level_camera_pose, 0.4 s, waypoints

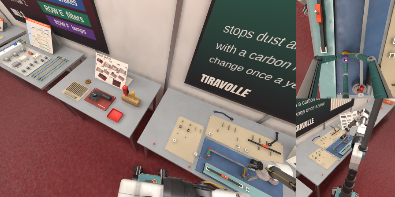R 715 1113 69, 1 100 -2, 84 0 55, 18, tips 0 -15 199, 12 8 199, -14 9 199. Base. Camera 1180, -1 83 55, 100 1 0
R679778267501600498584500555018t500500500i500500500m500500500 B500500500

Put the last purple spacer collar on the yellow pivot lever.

R679781267501600498584500555003t500509498i486493495m515492494
